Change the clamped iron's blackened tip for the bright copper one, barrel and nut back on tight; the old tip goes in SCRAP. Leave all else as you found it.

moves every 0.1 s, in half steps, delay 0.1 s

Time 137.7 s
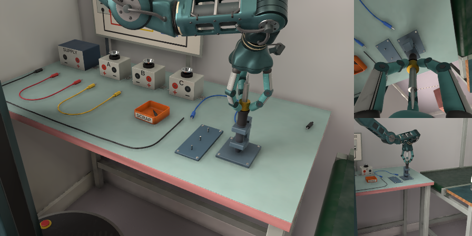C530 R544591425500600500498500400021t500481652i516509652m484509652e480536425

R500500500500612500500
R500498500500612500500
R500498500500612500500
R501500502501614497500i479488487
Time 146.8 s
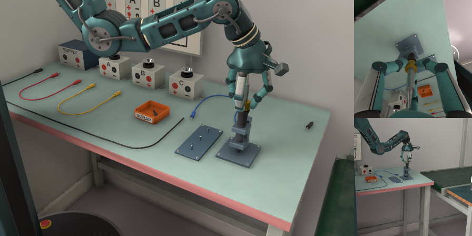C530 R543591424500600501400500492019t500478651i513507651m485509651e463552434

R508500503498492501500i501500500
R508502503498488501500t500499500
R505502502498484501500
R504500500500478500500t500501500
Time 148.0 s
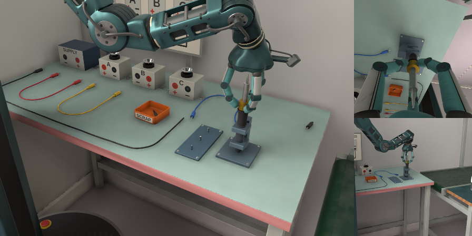C530 R544591425500600500426500432024t500479652i517510652m483510652e469548429

Rt500500501i498499499m501500500
R503500503500500500500t500502500i496498499m503498499
R503500503500504500500t500511496i486492493m514492493
R503500501498510501500t500519490i475486484m524486484
R503498501498516501500t500520488i472484480m527484481
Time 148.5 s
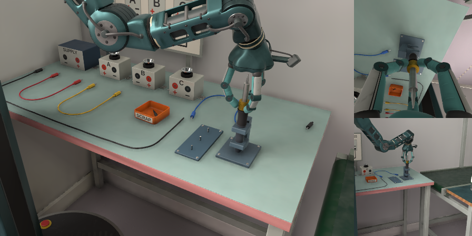C530 R544591425500600500425500433022t500480652i517510652m483510652e469548429

R503498501500528500500t500519489m526485482
R503498501499540498500i473484481
R503496501499548498500
R501498502500552500500t500517491i473485482
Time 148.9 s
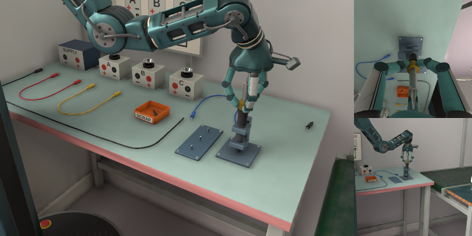C530 R544591425499600500413499450019t500482650i515509651m484509651e467550431

R501498502500554500500
R503498501497552499500
R503498503497534499500
hold
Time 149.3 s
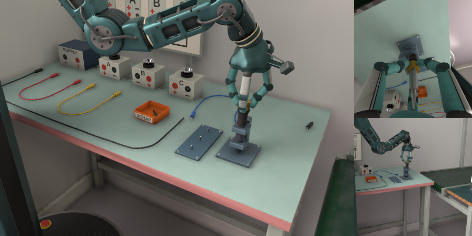C530 R544591425500600500401500485020t500483650i516509651m484510651e464552434

R501498502500504500500i472484480m528485481
hold
R501498502t500513493i477487485m523488486
R501498502500498500500t500505498i491495496m509495496
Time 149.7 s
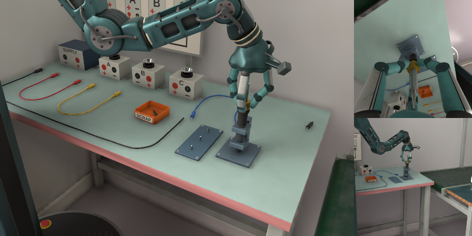C530 R544591425500600500400500491019t500483650i516509652m484509651e464552434

R501498502500496500500t500499500i501500500m499500500
R501498502498492501500t500499500
R501500502498488501500i500500499m499500500
R501500502500484500500i499500499
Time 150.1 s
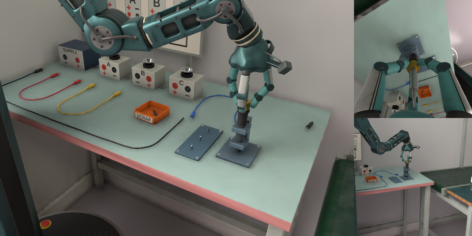C530 R544590425500600499401500486024t500481651i518511652m482510652e464552434

R500500500500478500500
R497500499501450502500
R499500498501414502500i498499499
R502500499501396502500i497499499
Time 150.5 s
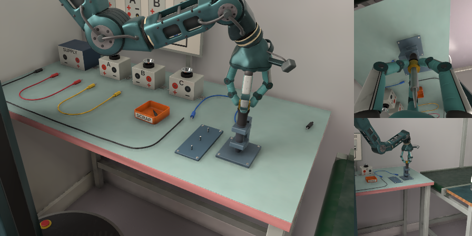C530 R544591425499600499409499458024t500481651i519511652m482510652e467549431

R502500499500392500500t500500499
R500500500502392499500
R500500500503394501500
R502500499501392502500i498499500m501499499
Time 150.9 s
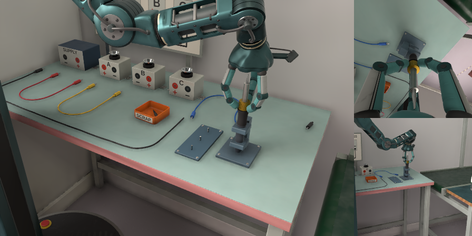C530 R544591425500600499467499406024t500480650i518510652m481511652e477540426

R502498499500396500500t500501500
R501498502502434499500
R501500502502474499500i499500500
R500500500500496500500
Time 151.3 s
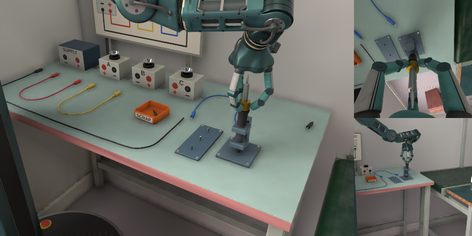C530 R544591425500600500526500403024t500481650i517510652m481511652e485529425

Rt500501500m503498499
Rt500498501i498499499m502499499
R500500500500502500500t500503499i491495496m508495496
R499500498500506500500t500508497i486492493m514492494
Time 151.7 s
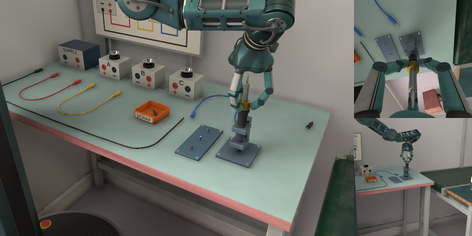C530 R544591425500600500526500404024t500480651i517510652m481511652e485529425

R499500498500518500500t500505498i490494495m510494496
R497500499500532500500t500506498i488493494m511493495
R497500499498562501500t500508497i486492493m514492493
R499500498498592501500t500510496i484491491m516491492
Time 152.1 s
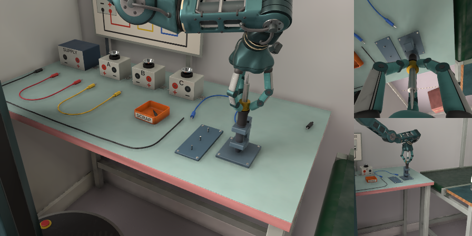C530 R544591425500600500514500401021t500481650i515509651m482510651e483532425

R498500501499608498500t500512494i482490489m517490490
R498500501499612498500t500515493i481489488m519489489
R498500505499614498500t500517491m520488487
R500500504499610498500m520488488
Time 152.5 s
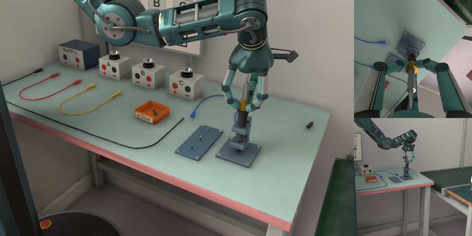C530 R544591424499600499435499424020t500480651i513508650m483510651e469547429

R498500507501586497500t500516492i482489489
R502500506499558498500
R501500504500542500500i481488487m519488488
R501500502500538500500
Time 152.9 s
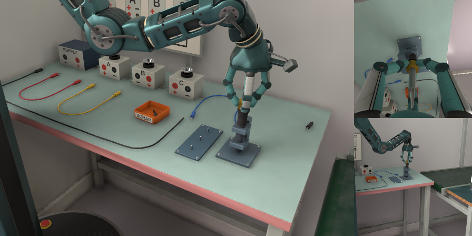C530 R544591424499600500405499470020t500481651i515508651m484510651e465551433

R501500502500496500500
Ri482488488m520487487
R501500504i482488489m520487488
Ri482489489m520487487
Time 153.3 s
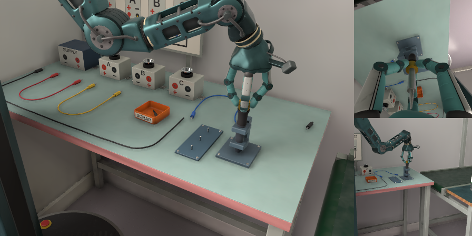C530 R544591424499600500404500472020t500481651i513508650m483510651e465551432

Ri482489489m520487487
Rt500513494i485490491m517488490
R500500506t500506498i493496497m508495497
R500500506500496500500t500499500i501500500m500500501
R501500508499492498500m499500500
R499500509498488501500
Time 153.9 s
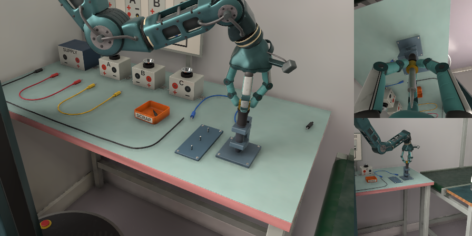C530 R544590424500600500404500471023t500480651i515509651m482511652e465551432

R500502506498484501500
R500502504500478500500
R499500503500456500500
R499500503501430502500t500501500i495497498
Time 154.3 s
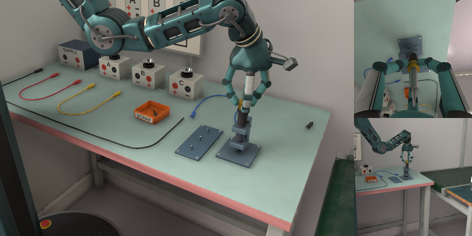C530 R543590425500600500412500452025t500480651i518510652m482511651e466550431

R501500502500442500500
Ri494496498
Rt500502499i493496497
hold
